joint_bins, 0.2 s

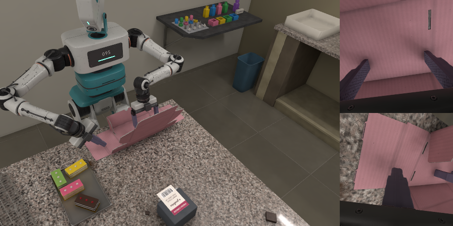R joints 77 64 -82 97 114 -68 18, 474 -222 36, 4 57 -82, -15 82 55, 0. L joints 79 19 -82 97 69 -92 74, 485 33 17, 22 -1 -98, 4 100 0, 116. Torso joints 332. Base. Camera 1323 -550 1044, -56 49 -67, 62 78 6

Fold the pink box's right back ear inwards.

126 120 129 97 144 126 120 0 128 128 128 128 129 128 128 232 127 128 128 128
